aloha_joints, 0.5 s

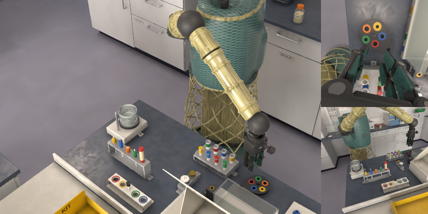R joints 127 -16 42 78 -29 -56 4, 722 280 140, -1 -1 -100, 79 -61 0, 36. Torso joints 650. Base. Camera 1975 354 1556, -70 -26 -67, -31 95 -5
[2.223, -0.281, 0.734, 1.354, -0.510, -0.985, 0.069, 0.32, 0.650, 0.000, 0.000, 0.000]

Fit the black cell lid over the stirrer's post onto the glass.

[2.050, -0.299, 0.803, 1.249, -0.700, -1.004, 0.180, 0.32, 0.649, 0.000, 0.000, 0.000]
